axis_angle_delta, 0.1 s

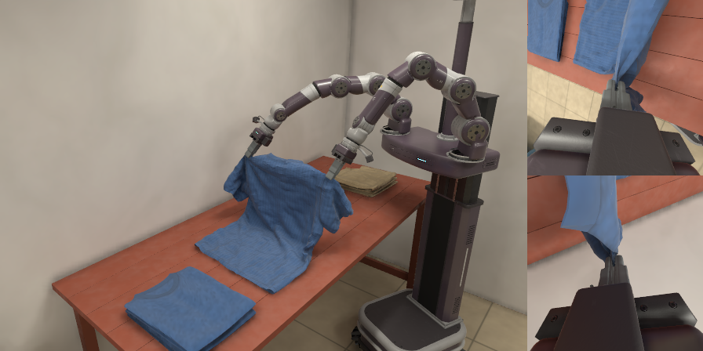R 696 -385 1110, 54 -23 -81, 79 46 40, 3. L 518 -14 1108, 53 -9 -84, -78 -44 -44, 3. Base. Camera 1336 1169 1690, -38 -84 -38, -91 42 -2

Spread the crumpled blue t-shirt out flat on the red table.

right position: -2.1 -1.0 -1.7; rotation: 0.85 0.53 -0.06 0.5; gripper: 0.0
left position: -2.0 -0.9 -1.7; rotation: 0.47 0.88 0.01 1.6; gripper: 0.6
base: 0.0 0.0 0.0
